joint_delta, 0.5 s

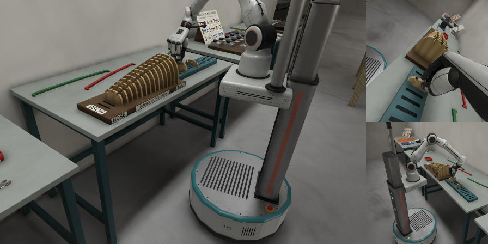R joints 35 34 98 14 80 -155, 530 -186 905, 0 0 -100, 22 97 0, 2, tips 22 55 176, 33 79 178, 8 78 178, -14 59 82, -31 58 75. Torso joints 553. Base. Camera -23 1271 1381, 28 -81 -51, -93 -36 6

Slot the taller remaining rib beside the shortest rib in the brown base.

R500497496495511502498t501514495i499493498m500494497r499502497l500500498 B500500500
